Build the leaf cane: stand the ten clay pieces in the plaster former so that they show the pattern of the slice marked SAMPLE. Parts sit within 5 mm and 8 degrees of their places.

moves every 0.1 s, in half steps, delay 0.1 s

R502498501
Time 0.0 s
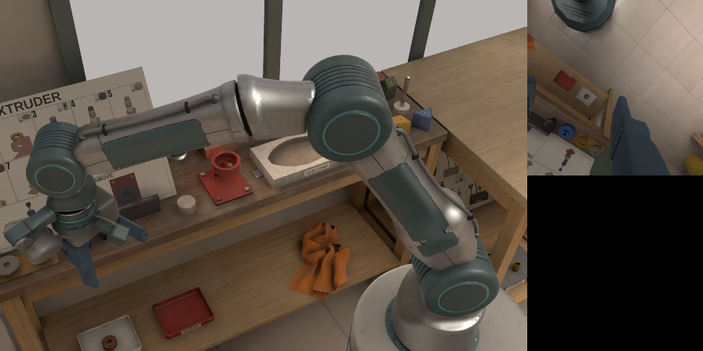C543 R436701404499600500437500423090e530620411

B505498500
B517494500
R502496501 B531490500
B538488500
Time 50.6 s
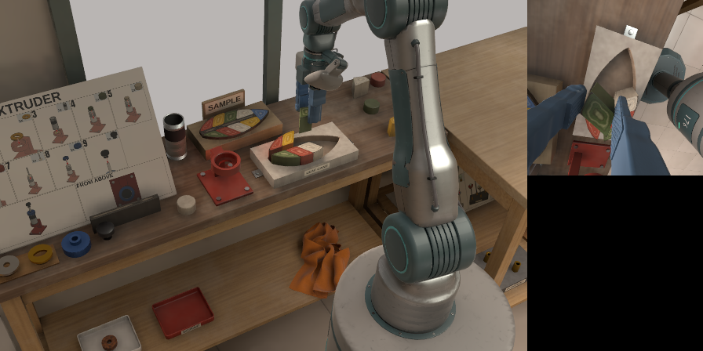C543 R533735546500599485546486412039e558620481

R499534498
R499516496501500502500
R499504496
hold
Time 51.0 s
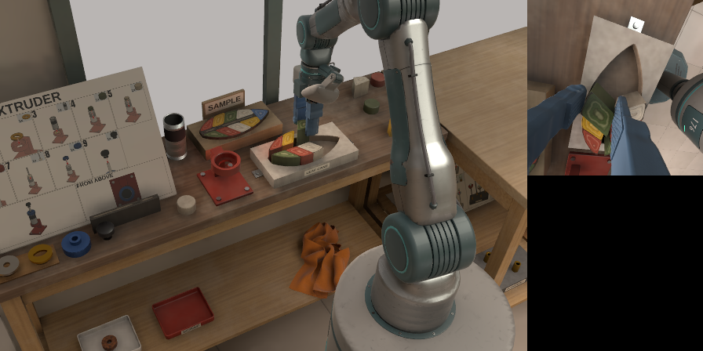C543 R533742546500599484546486412039e557622484

hold
R499498498
R499504496
R497508497
R497508497
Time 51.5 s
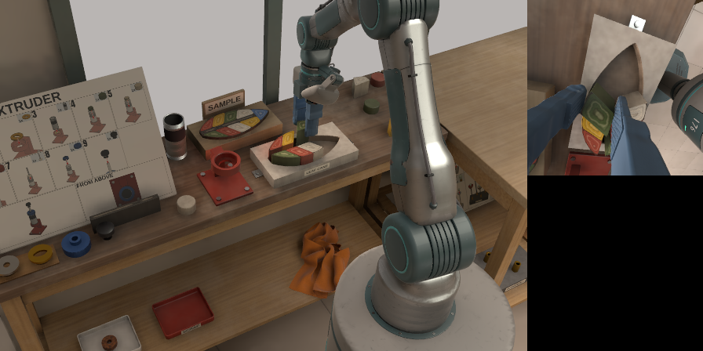C543 R533743546499599484546486412039e557622484

R497508497
R499508496
R499510496
R499508496
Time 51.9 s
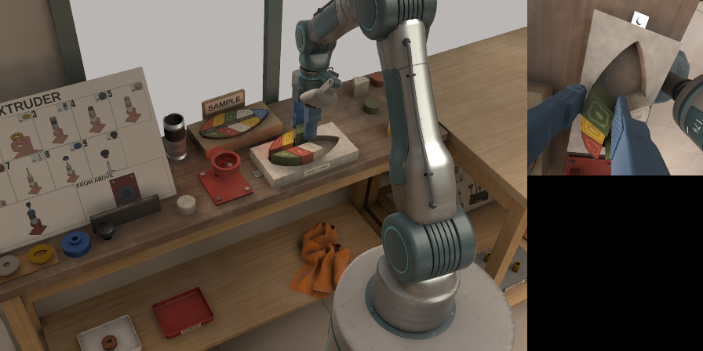C543 R532745546499599484546486412039e557623485

R497508497506500500500
R497506497511500501500
R496506495515500500500
R497502497511500501500
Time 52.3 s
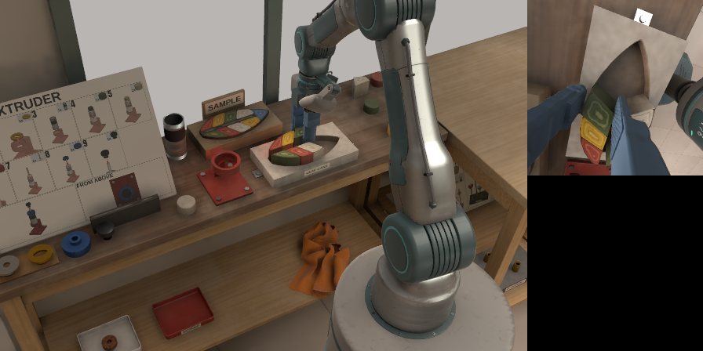C543 R532748545499599489546490412039e556622484

R497500497
hold
hold
R499496498500500500510
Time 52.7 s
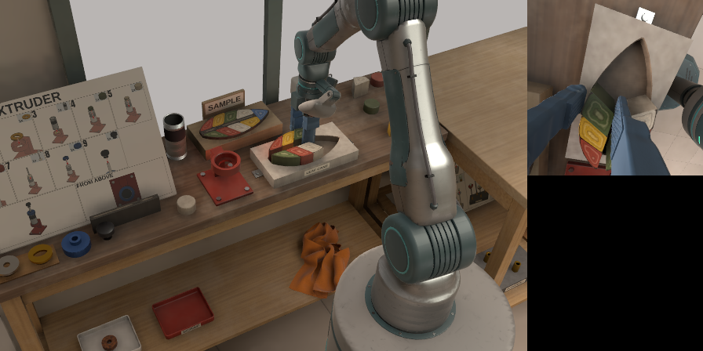C543 R531748545499600492546493412039e556622483

R500496500500500500509
R500494500
R500490500
R500472500
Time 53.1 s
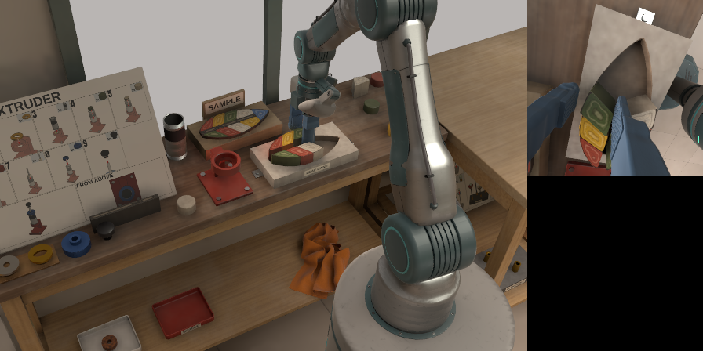C543 R531748545499600492546493412048e556622483

R501456502
R507448508502500499500
R516458520502500499495
R535474548502498499500
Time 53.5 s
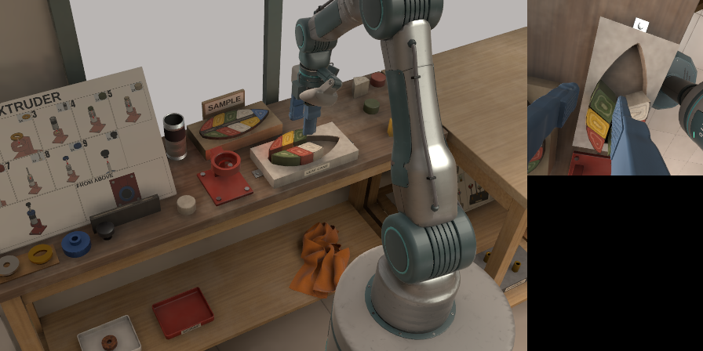C543 R532739548499600493546494412043e558619480

R555490578502498499500
R570498600504496499500
R579500610504496501500
R582498613506496500500
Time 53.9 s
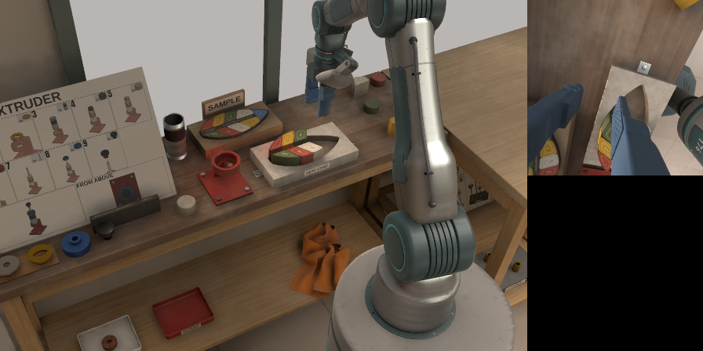C543 R545738566499600494548495413043e563626490

R583498615506496498500
R581498616506496498500
R581500616506496498500
R579504612508496500500
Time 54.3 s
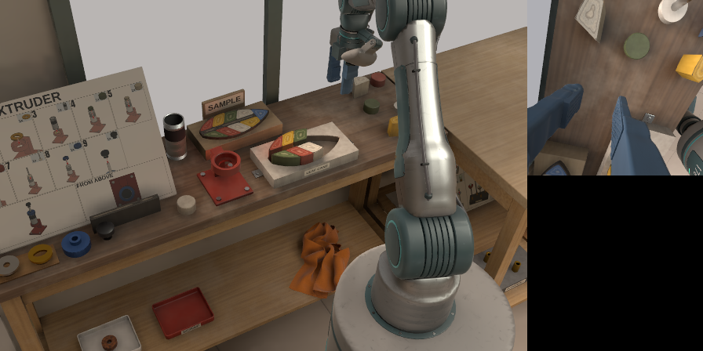C543 R561738590499600497551497414043e569638505

R573510603508494500500
R555514578
R536516550
R515510523
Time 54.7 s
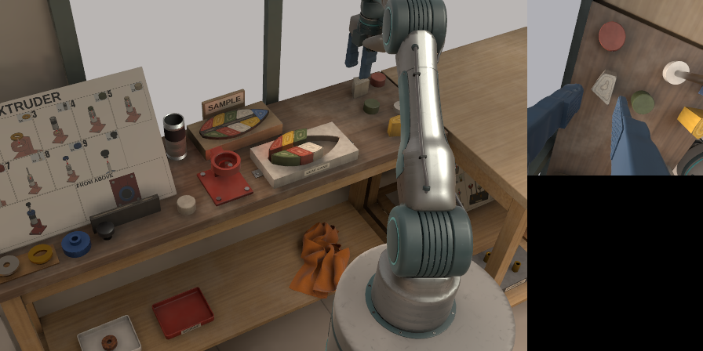C543 R573741607499600499553500415043e574652515

R506502507
hold
hold
hold
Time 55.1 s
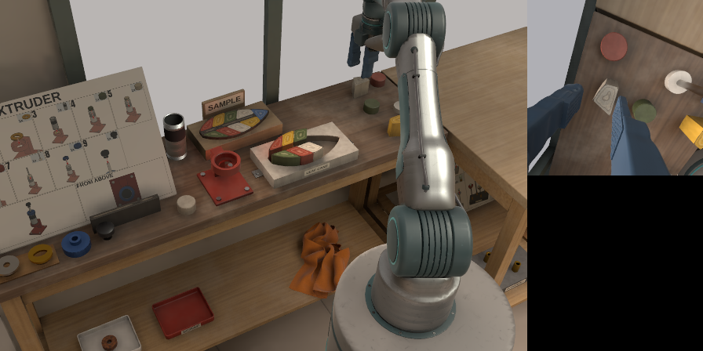C543 R573742608500600500553500415043e575653516

R505510496501498498500
R510524497
R508538498
R503540497
R499532496
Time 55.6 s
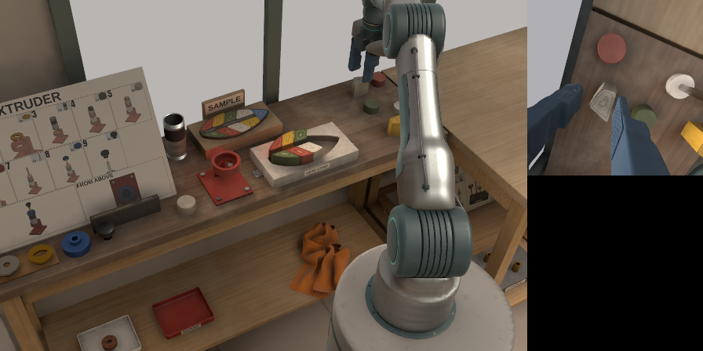C543 R575747608501600500554500416043e575656517

R499518496500498500477
R500506500
R499500502
hold
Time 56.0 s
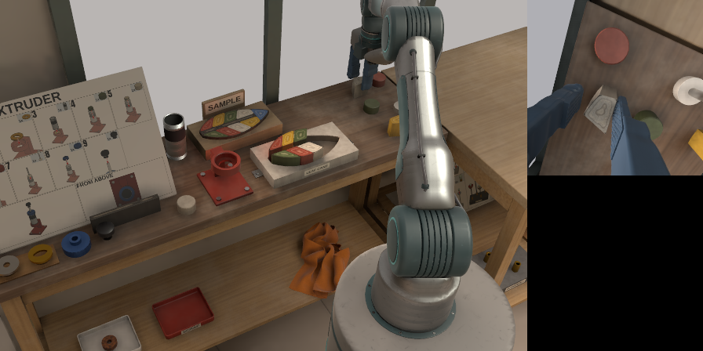C543 R575752609501600500554500416034e575657518

hold
hold
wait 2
R499474496
R498448494
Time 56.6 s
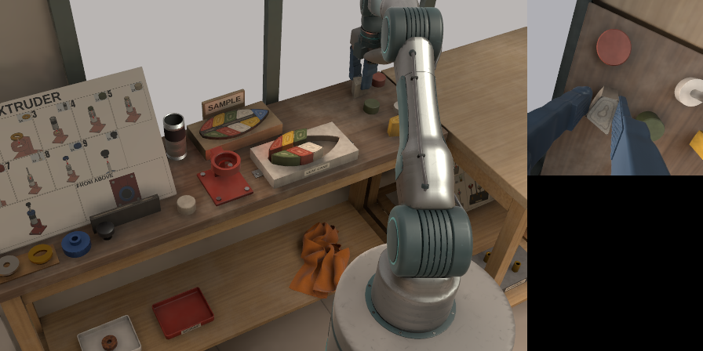C543 R574751609501600500554500416031e575657518

R493416483502502499500
R484404467
R464418436500502500500
R447450405498504501500
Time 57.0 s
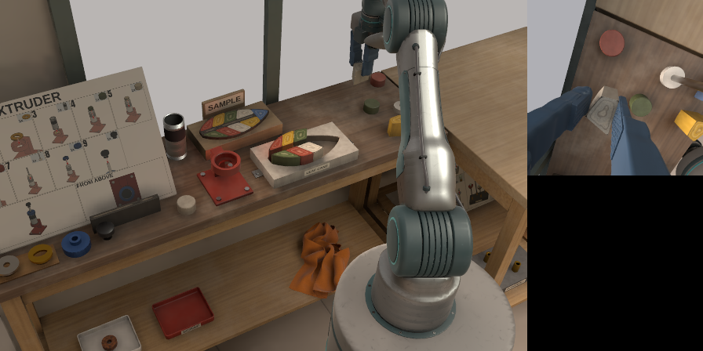C543 R571734603501600501553500415031e573645510

R434478384498506501500
R432488378
R431494375499504502500
R431496375499506502500
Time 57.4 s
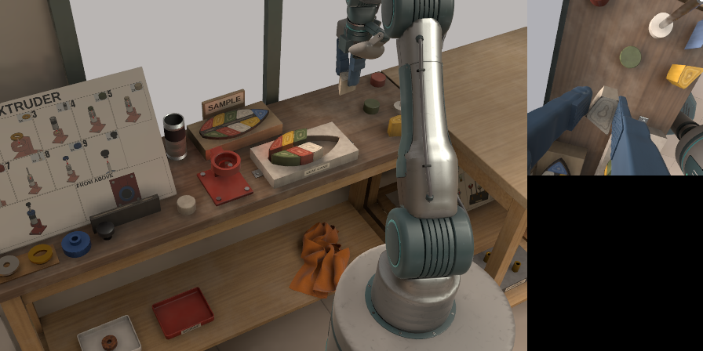C543 R558732579501600501551501414031e568627493

R431496375498506501500
R430498379498504501500
R439500395498504501500
R452506416
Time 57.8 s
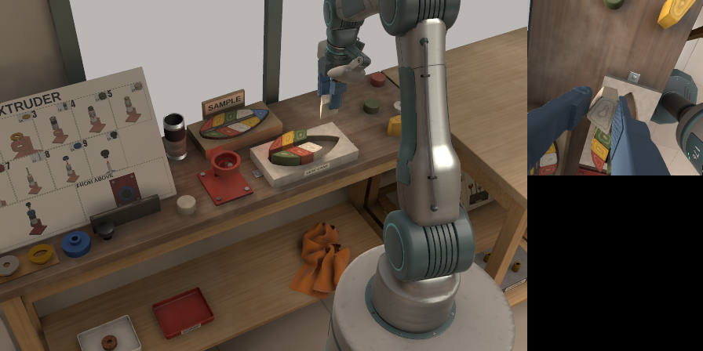C543 R544732555501600501547501412031e564617477

R472526448498502501500
R488546474
R498550492
R499538498
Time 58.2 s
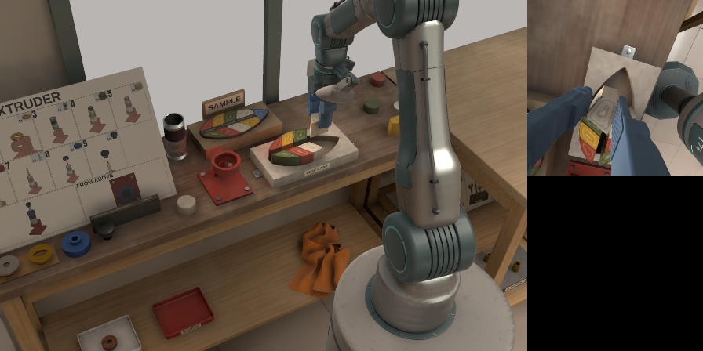C543 R541740549501600500547500412031e562617477

R499518496
R499506496
hold
hold
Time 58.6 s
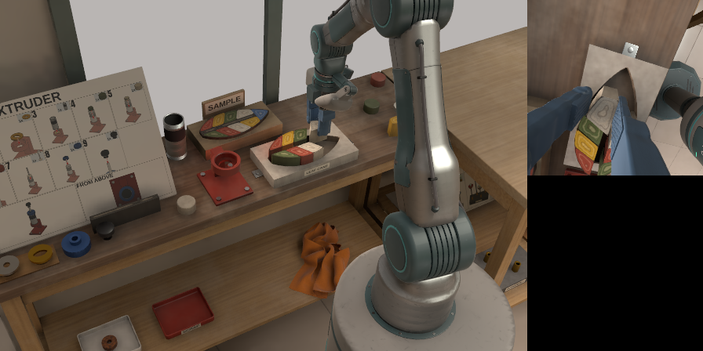C543 R541743549500600500547500412031e561618478

hold
R499500498500502500500
R498504499500504500500
R497508497498504501500
R497510497
R499510496
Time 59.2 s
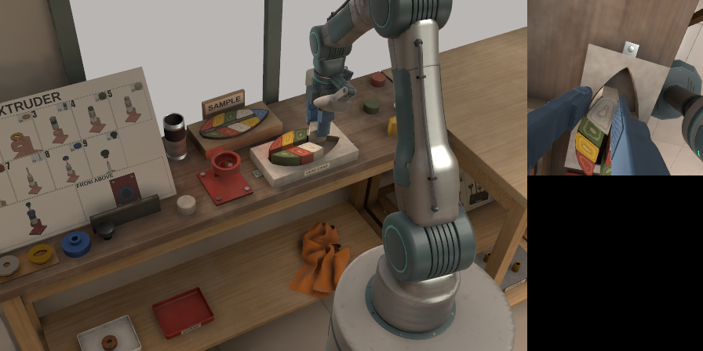C543 R540745549500600499545499411031e561619480

R499510496
R499508496
R499508498
R496506499
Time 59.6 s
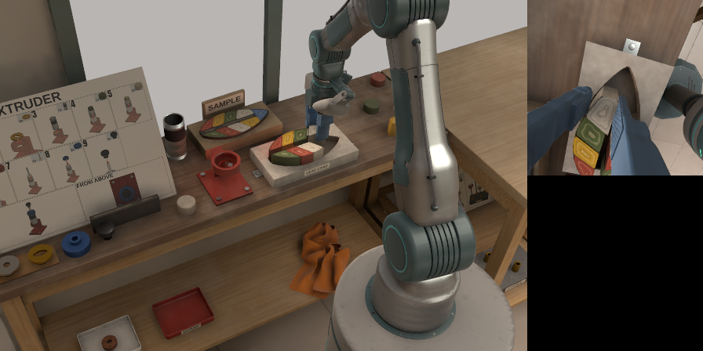C543 R540747548500600499545499411031e560620481

R492504500
hold
hold
R499496498
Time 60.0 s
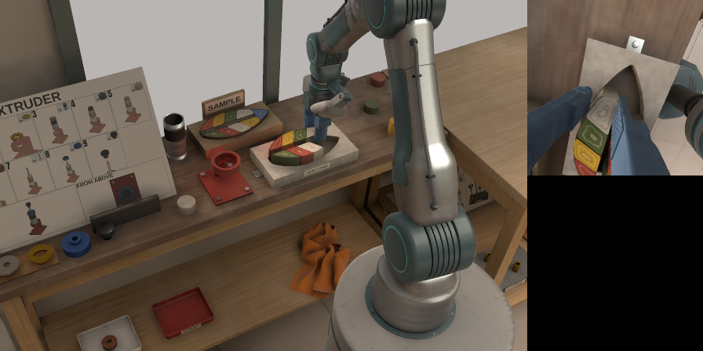C543 R539749549500600499545499411031e559621482

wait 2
R499498498500500500510
R501496496500500500509
hold
R501492496
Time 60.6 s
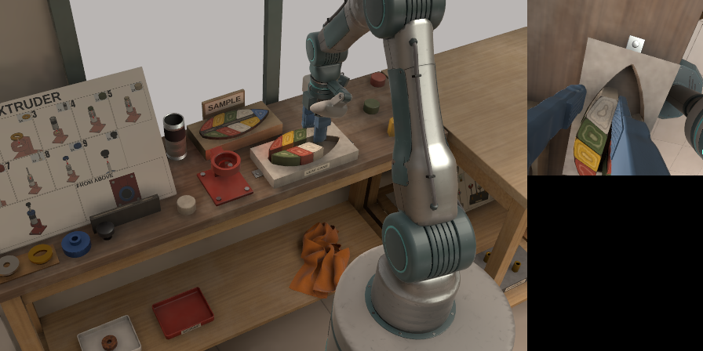C543 R539748549500600499545499411041e559621482

R501478496
R501460498
R508448500502502499500
R522450504500504500500
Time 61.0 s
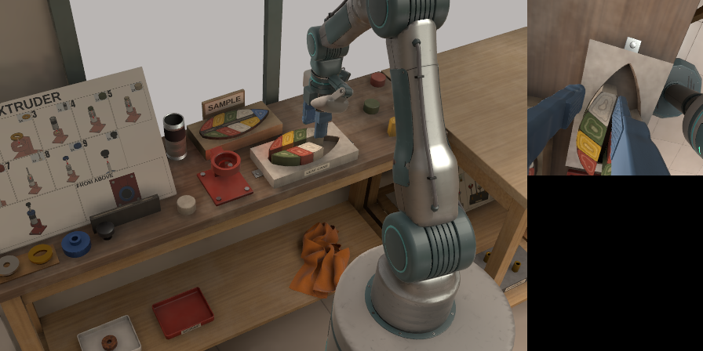C543 R539742549500600499544499410041e561618478

R550466512500510500503
R580486522500516500500
R605496529500520500500
R618498531502522499500
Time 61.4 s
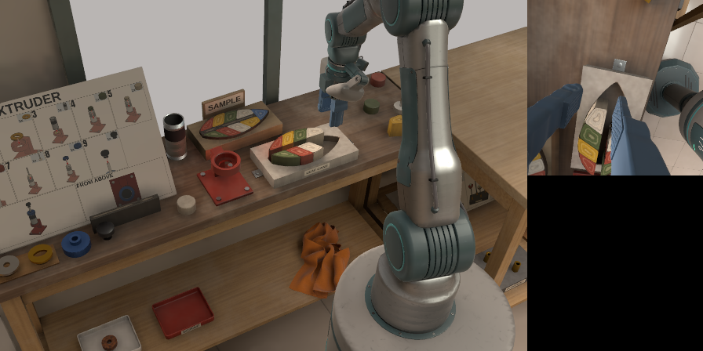C543 R553738553500600499535499407044e567617478

R624498532502524499500
R624500532502524499500
R620504531502522499500
R609510528501520498500
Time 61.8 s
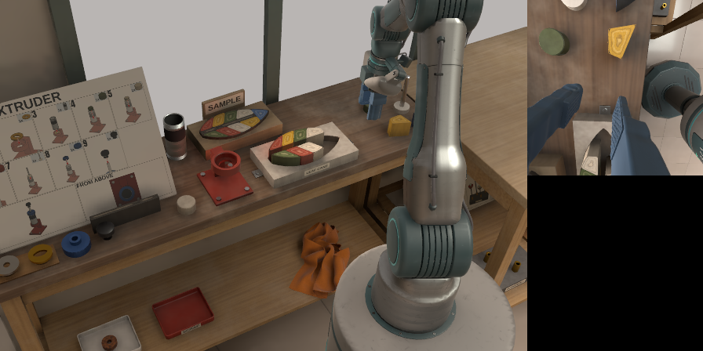C543 R578739560499600500520500402044e577619483

R582514521501516498500
R552514514501510498500
R525508505
R508500500
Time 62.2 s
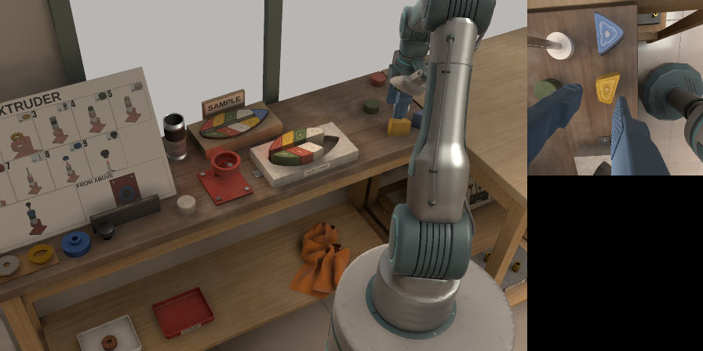C543 R590742564499600500512500401044e582622487

hold
hold
hold
R499510496500498500500
R499526496500496500500
